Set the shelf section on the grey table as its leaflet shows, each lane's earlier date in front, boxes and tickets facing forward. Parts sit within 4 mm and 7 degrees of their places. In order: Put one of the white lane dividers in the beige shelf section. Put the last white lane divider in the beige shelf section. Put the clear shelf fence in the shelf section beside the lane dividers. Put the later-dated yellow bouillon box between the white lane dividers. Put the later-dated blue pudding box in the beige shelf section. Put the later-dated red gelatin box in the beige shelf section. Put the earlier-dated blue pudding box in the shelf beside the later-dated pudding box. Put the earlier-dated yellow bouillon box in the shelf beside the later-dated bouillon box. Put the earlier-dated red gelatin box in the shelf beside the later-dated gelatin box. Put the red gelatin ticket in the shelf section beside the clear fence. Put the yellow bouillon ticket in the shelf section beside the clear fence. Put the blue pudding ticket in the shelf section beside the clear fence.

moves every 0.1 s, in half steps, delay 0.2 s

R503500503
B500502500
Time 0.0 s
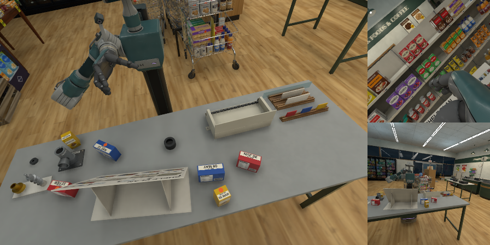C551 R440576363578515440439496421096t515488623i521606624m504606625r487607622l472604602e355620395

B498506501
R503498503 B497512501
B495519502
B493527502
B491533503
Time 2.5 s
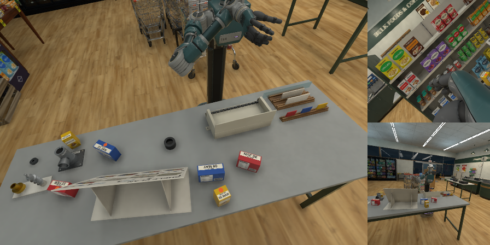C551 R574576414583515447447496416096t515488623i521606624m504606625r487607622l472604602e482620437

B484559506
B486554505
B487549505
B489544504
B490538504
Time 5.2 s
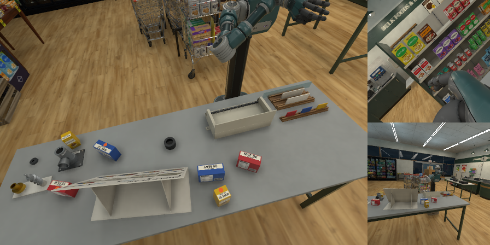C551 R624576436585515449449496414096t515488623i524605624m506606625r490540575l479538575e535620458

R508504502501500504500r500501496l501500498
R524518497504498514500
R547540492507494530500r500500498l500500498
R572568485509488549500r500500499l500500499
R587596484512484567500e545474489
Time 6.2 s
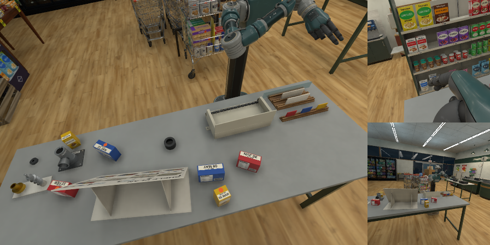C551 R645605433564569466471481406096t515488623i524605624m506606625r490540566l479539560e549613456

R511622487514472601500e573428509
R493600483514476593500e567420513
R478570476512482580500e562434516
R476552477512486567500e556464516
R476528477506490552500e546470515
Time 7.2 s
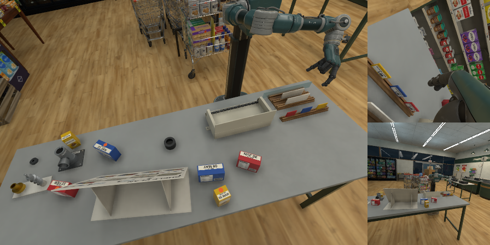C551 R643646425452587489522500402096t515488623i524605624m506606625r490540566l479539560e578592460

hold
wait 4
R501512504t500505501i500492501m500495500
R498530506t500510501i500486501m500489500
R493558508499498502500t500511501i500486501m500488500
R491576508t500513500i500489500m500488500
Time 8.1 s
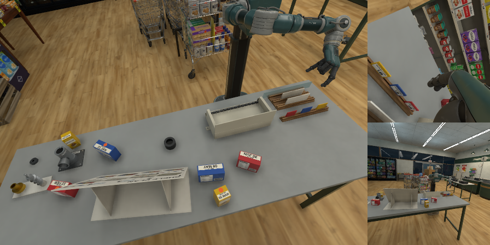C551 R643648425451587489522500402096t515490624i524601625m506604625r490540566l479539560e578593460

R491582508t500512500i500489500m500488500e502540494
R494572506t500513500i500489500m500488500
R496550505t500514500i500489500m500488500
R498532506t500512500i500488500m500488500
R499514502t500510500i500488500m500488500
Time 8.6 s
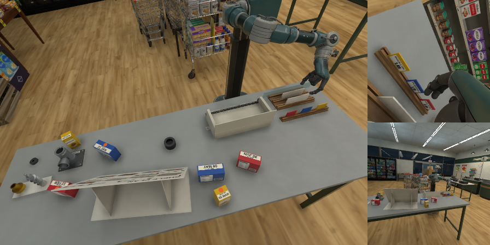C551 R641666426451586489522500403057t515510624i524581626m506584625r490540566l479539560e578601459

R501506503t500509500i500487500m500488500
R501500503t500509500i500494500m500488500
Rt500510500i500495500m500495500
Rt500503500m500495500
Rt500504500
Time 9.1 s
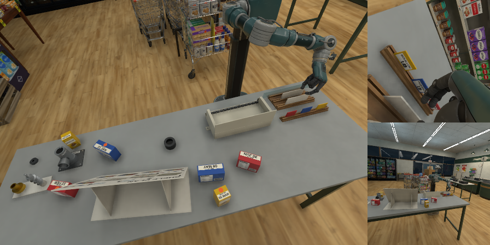C551 R641669426451586489523500403025t515525624i524565626m506566626r490540566l479539560e578604458

R499502502t500503499i499497499m500497499
R500512500t500502500i500499500m500499500
R502526501497502501500t500501500
R502538501
R501542503
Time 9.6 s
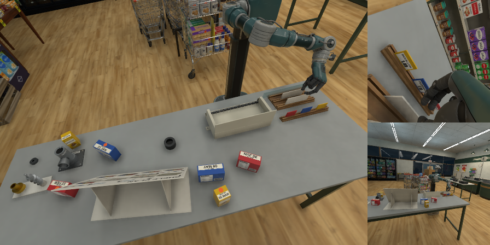C551 R641670426451586489522500403016t515531624i524562625m506562625r490540566l479539560e578604458

R499540502
R499530502
R499516502
hold
R501500503
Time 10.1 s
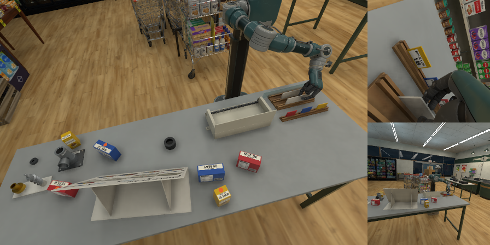C551 R641679426450586488522499402016t515531624i524562626m506562626r490540566l479539560e580610459

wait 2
Rt500505500i500494500m500495500
hold
Rt500505500i500493500m500494500
Rt500505500i500493500m500494500
Rt500504500i500494500m500494500
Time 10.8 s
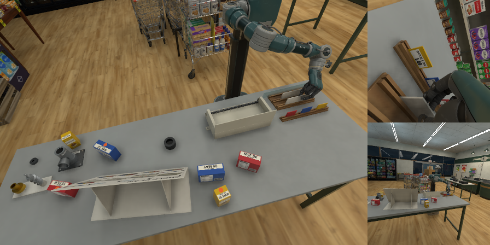C551 R641680426451586488522499402008t515535624i524557626m506558626r490540566l479539560e580611459

Rt500504500m500494500
Rt500501499i499496498m500499499
Rt500507498i498494498m500498498r500501499l500500499
Rt501513495i498492497m500496497r500500497l501500497
Rt501516494i498492497m500495497
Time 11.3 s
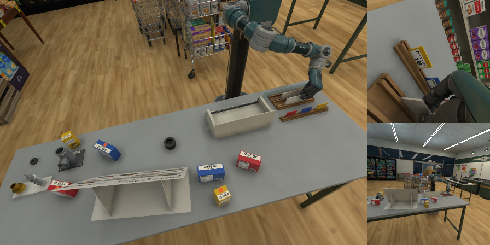C551 R641680426451586488522499402001t515537625i524552626m506552626r490540566l479539560e580611459

Rr500500497
R499496502t501514495i497491496m499494497r500500497l501500497
R499484502
R499466502r500500497e498478499
R499446502r500500497l500500498e492464499
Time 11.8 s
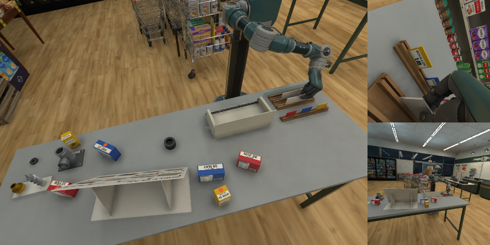C551 R641679426451586488522499402000t515539624i524552626m506552625r490540562l479539556e580611459

R495430503500496500500e482454498
R479416508502482501500e454448494
R459404510500468500500t502514495i498491497r500501498l500501498e421436491
R432416516501458498500e380438493
R412438520501452498500e357452500
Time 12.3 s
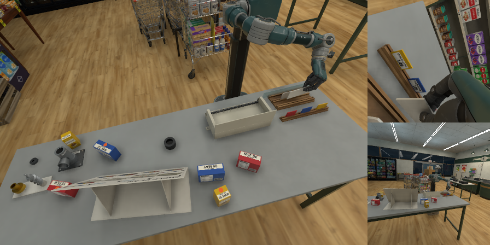C551 R638663426451586485529499404000t515539624i524552626m506553625r490540559l479539553e576602458

R400466524502448501500e341472510
R396484523502444501500r500501499l500501499e333488524
R397496519502442501500e328504539
R397498513500442500500e326512557
R397500507500442500500r499502499l500501500e333518576
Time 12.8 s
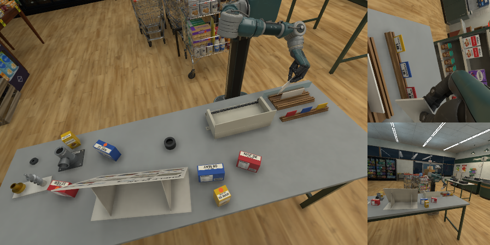C551 R616652430463586466567499426000t515539624i525551626m506553625r490541557l478541551e540591459

R398500499500442500500e342522592
R401500487501442498500e363524601
R404500478501444498500e391518597
R414498468501450498500e421510582
R424496461500456500500
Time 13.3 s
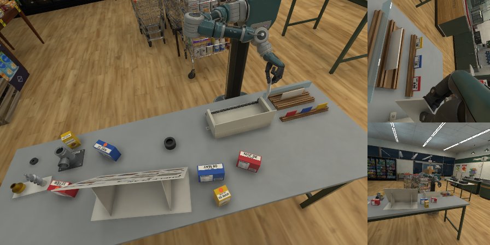C551 R591652429485586452595499468000t515539624i525551626m506553625r490543556l478542551e501595478

R432498457498460499500
R429502454497462501500e474536527
R424506450499462502500e482546515
R424512450500466500500e492540504
R429520452498472499500e498524499
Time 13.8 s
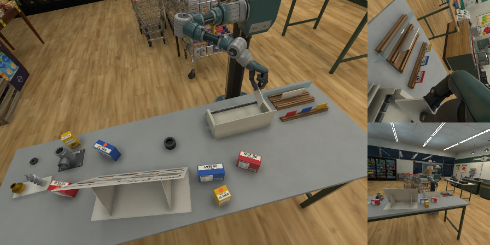C551 R572653418503586450600499504000t515539624i525551626m506553625r490543556l478542551e487600492

R448526466498482499500
R473528485t503514495
R492520498499498502500
hold
hold
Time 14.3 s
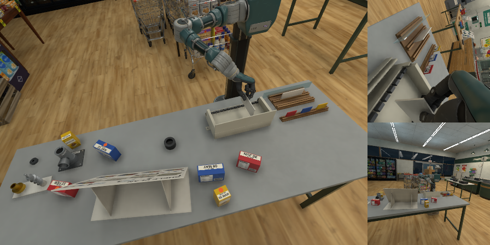C551 R559658409512586451598498522000t515539624i525551626m506553625r490543556l478542551e486606492

hold
hold
hold
R504498501
hold
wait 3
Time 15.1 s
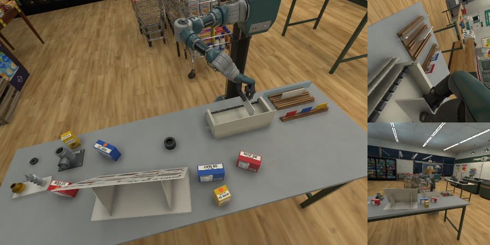C551 R560659409512586451598499522000t515539624i525551626m506553625r490543556l478542551e487606492

R502502501500500494500
R501506498500500487500
R499508496499500485500
R497508497500500487500
R500510500
R500510500499500497500
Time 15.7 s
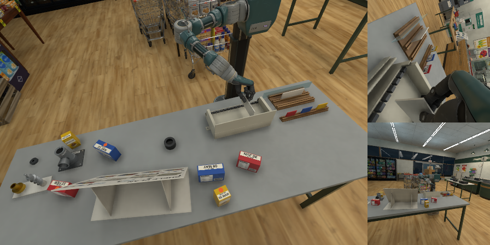C551 R560660408518585451597491522000t515539624i525551626m506553625r490543556l478542551e486608492

R504510501
R501510503
R501510503
R501508503
R501508503
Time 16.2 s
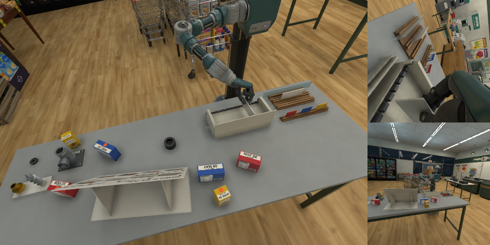C551 R560663408520585451597489522000t515539624i525551626m506553625r490543556l478542551e486610492

R503510503
R501510503
R501510503
R501510503
R503510503
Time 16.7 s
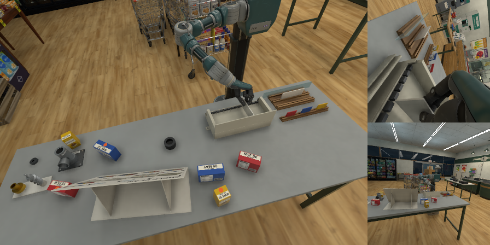C551 R559666408520585451597489522000t515539624i525551626m506553625r490543556l478542551e486611492

R501508503
R501508503t504514495
R501510503
R501510503
hold
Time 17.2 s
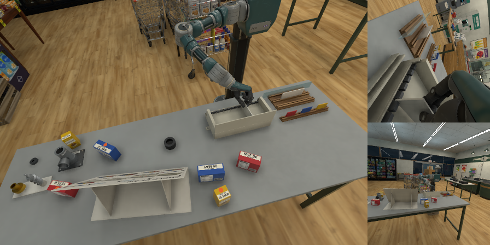C551 R560669408521584451597489522000t515539624i525551626m506553625r490543556l478542551e487612492

R501502503
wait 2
Rt502510497i498494498m500496498
R501500503t501503499i499498499m500499499
R501498503t500499500i500501500m500501500
Rt500499500i500502500m500501500
R501496503t500498500i500502500m500502500
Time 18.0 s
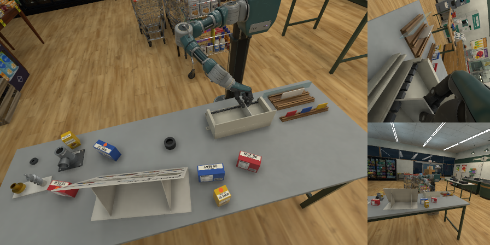C551 R560669408521584451597489522000t515538624i525552626m506553625r490543556l478542551e487612492

R501494503t500498500i500502500m500503500
R501484503t500494500i500509501m500507500r500499502l500499501
R505472504t500494500i500512501m500507500r500499504l501498503
R518462508502502501500t500496500i499509500l501497504
R537462516506506502500i499503499r500499506l501499505
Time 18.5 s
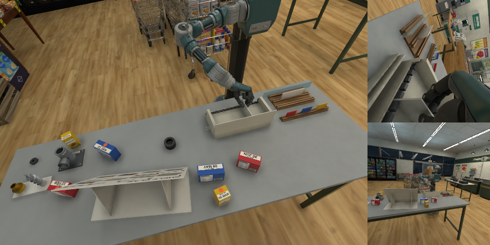C551 R559668408520584451597489522009t515534624i525558627m506559625r490542557l478541552e487612492

R562472524514522502500i499499499e514470483
R583486531524536504500i500499499r500500503l500500502e524456470
R591494531532548504500r500500502l500500502e533446462
R587498530537554502500r500500502
R581498528539558498500l500500502
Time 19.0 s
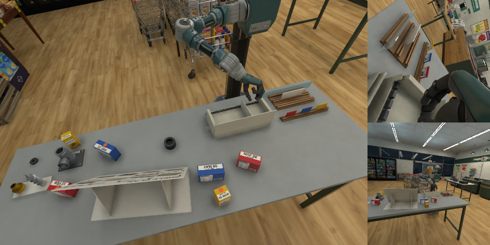C551 R572662413510590458599490503016t515531624i524563625m506562625r490541563l478539557e489605489

R575500528540558492500
R571502527540558488500r500499501l501500501e546472462
R569504526538560485500e540486467
R569504526538560481500e540492469
R569504526535560477500e536498472
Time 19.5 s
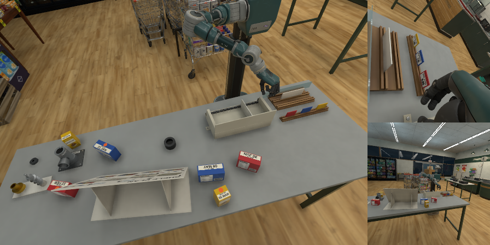C551 R590663420501599489588494453016t515531624i524563625m506562625r490540566l479539559e500593479

R569506528531560474500e529506476
R568508530528558471500e526516477
R572510531524558470500e524526476
R575510535521556469500e529536474
R574514537517548472500
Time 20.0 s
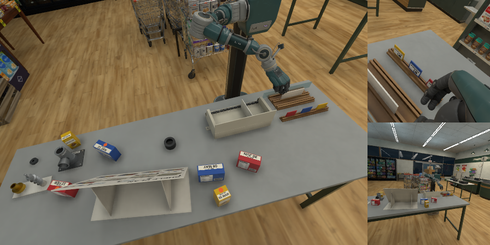C551 R608664427522597511553497415016t515531624i524563625m506562625r490540566l479539559e509593472

R569516533512538476500
R553516523507522485500
R534514517502510492500
R517508507
hold
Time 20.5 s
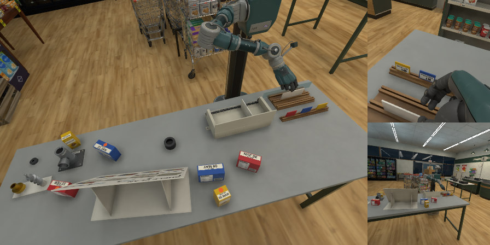C551 R624668434544589510523500403016t515531624i524563625m506562625r490540566l479539559e517603465

hold
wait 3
R499500502
hold
hold
R501500503
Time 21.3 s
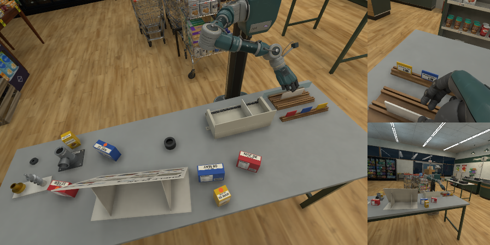C551 R625668434544589510522500403016t515531624i524563625m506562625r490540566l479539559e519605464

hold
R501500503
R501508503499500502500
R502520501
R504534499e506516496
R504542501e510524495
R504542501e506526496
R501536503e504522495
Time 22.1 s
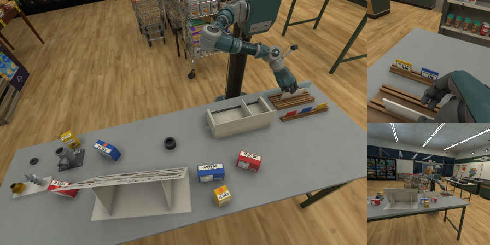C551 R625672434544589510522500403016t515531624i524563625m506562625r490540566l479539559e519607464

R499524502
hold
R501500503
hold
hold
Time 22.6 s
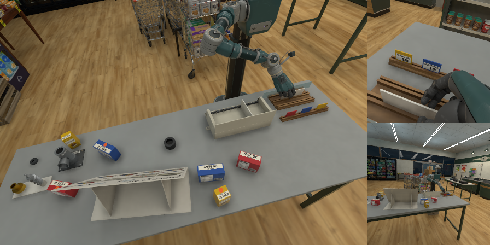C551 R625680434544589510522500403016t515531624i524563625m506562625r490540566l479539559e521611463

hold
Rt500502500i500498500m500497500
Rt500505500i500495500m500495500
hold
Rt500504500i500495500m500495500
Rt500504500i500495500m500495500
Rt500504500i500495500m500495500
Rt500504500i500495500m500495500
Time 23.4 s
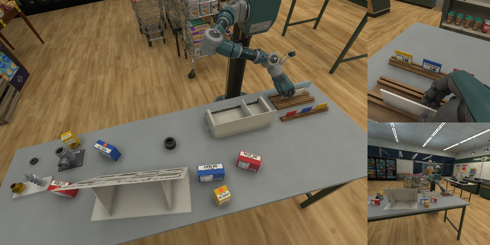C551 R626680434544589510522500403007t515535624i524558625m506557625r490540566l479539559e521611463

Rt500501500m500499500
Rt500505498i499498499m500497498r500500499
Rt501511496i498496498m500495497r500500497l500500497
Rt502515494i498495497m500493496
Rr500500497
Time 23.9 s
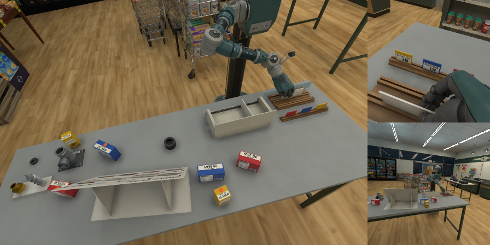C551 R626680434544589510522500403001t515537625i524553626m506553626r490540566l479539559e521611463

Rt501513495i499494497r500500497l501501498
Rl501501498
Rm499493497r500500497l501501498
Ri499494498r500500497l500500498
R501490503
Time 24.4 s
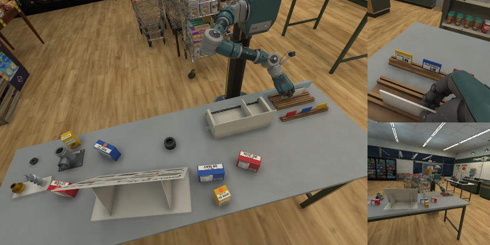C551 R626680434544589510522500403000t515540624i524553625m507553625r490540561l479540555e521611463

R501476503m499492496r500501497l500500498
R501456503
R501440503
R497422501498512499500r500501499l500501499e494456506
R492410504500530500500e501454504
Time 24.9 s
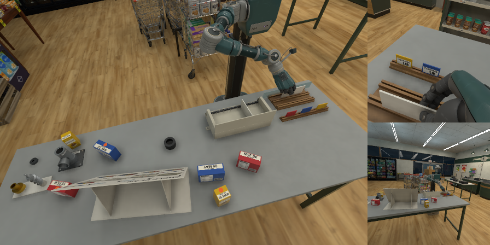C551 R625674434544589510522500403000t515540624i524553625m507553625r490541557l479540552e520609463

R483406507499546502500e505450504
R470406509499556502500r499501499l500501499e507450504
R452418512500562500500e501454509
R435432513502564501500e492460512
R420454512502564501500e485472514
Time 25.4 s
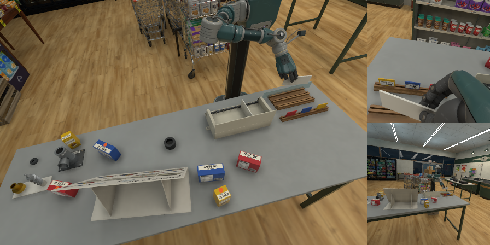C551 R620652434545589494490499401000t515540624i524553625m507553625r490542556l478542551e520597465

R410472511502562501500e482484515
R403486509500562500500e474492517
R398496505499560502500e467498519
R394500495501558503500e459504523
R392500482501556503500e456508526
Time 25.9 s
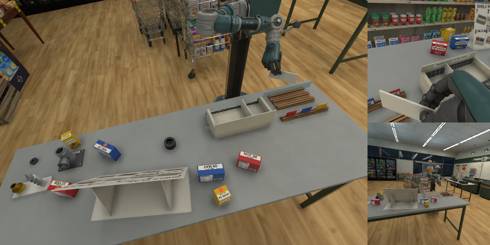C551 R598643436537589472440500420000t515540624i524553625m507553625r490542556l478542551e516590469

R388500468500552500500e454512531
R388502456500548500500e454514533
R391502442500542500500
R394500430499538502500
R397510421499534502500
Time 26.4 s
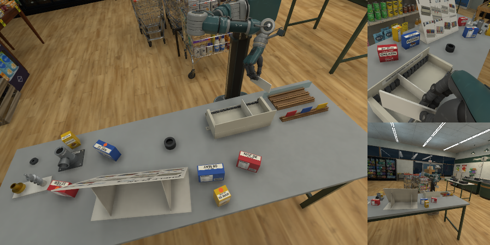C551 R570643428522589460412501453000t515540624i524553625m507553625r490542556l478542551e505592475

R400524419499530502500e478518516
R413546430499522502500e484522510
R439562453497512501500e490522505
R467564477498506499500
R490548493t502512496r500501500
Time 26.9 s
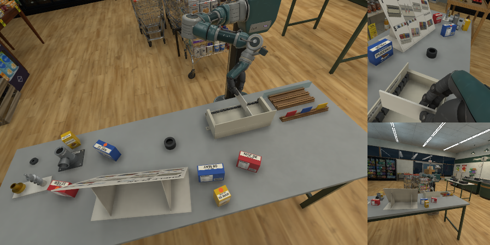C551 R546650409511589456403500476000t515540624i524553625m507553625r490542556l478542551e498597480

R500526500
R503512503499500502500
R503502503
hold
hold
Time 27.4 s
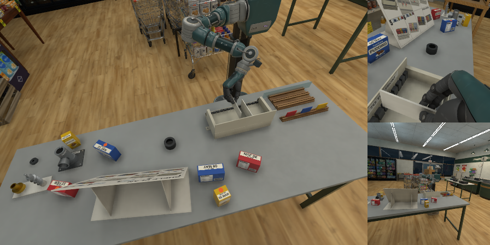C551 R543659407510589456402500478000t516539624i524553625m507552625r490543556l478542551e497601480

hold
hold
hold
R503496503
hold
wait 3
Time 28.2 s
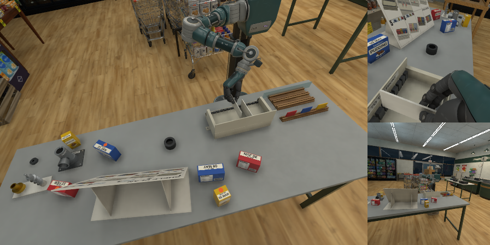C551 R544658407510589455402500478000t516539624i524553625m507552625r490543556l478542551e498601480

R503502499499500502500
R504504495499500504500
R504506493498500506500
R504504493498500508500
R504504495
R504506495500500506500
R503508497
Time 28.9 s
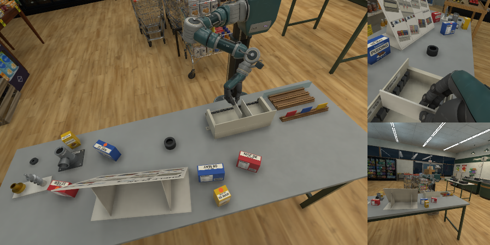C551 R544660405507589455402496478000t516539624i524553625m507552625r490543556l478542551e500601478

R503510499
R502510501
R501510503i499495499m499492496
R501508503
R501510503
